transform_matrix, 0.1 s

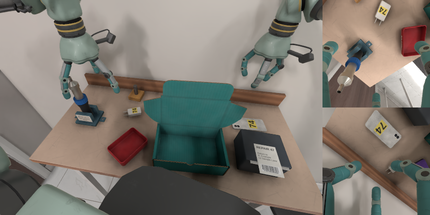R 628 -114 995, 0 0 -100, -42 91 0, 60, tips 0 -38 147, 33 19 147, -33 19 147. L 377 364 1017, 0 0 -100, 3 -100 0, 142, tips 0 80 147, 69 -40 147, -69 -40 147. Base. Camera 100 31 1309, 64 25 -73, 36 -93 0
right matrix: -0.906 -0.422 0.000 0.628 -0.422 0.906 0.003 -0.114 -0.001 0.002 -1.000 0.995; gripper: 0.060; thumb: 0.000 -0.038 0.147; index: 0.033 0.019 0.147; middle: -0.033 0.019 0.147
left matrix: 1.000 0.028 -0.002 0.377 0.028 -1.000 -0.002 0.364 -0.002 0.002 -1.000 1.017; gripper: 0.142; thumb: 0.000 0.080 0.147; index: 0.069 -0.040 0.147; middle: -0.069 -0.040 0.147
base: 0.000 0.000 0.000

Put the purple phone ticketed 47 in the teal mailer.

right matrix: -0.906 -0.422 -0.001 0.628 -0.422 0.906 0.004 -0.114 -0.001 0.004 -1.000 0.995; thumb: 0.000 -0.037 0.147
left matrix: 0.986 0.167 -0.003 0.400 0.167 -0.986 -0.004 0.347 -0.004 0.003 -1.000 1.010; gripper: 0.122; thumb: 0.000 0.068 0.147; index: 0.059 -0.034 0.147; middle: -0.059 -0.034 0.147
